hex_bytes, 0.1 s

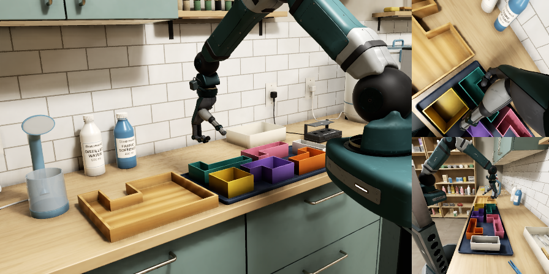R 5 301 1126, 39 82 -41, -57 57 60, 66, tips 15 -12 123, 23 68 98, 5 70 103. Base. Camera 441, -1 25 97, 100 4 0

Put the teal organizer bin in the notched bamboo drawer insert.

78A8107F081E81A82950C800800800800800800800800800800800800
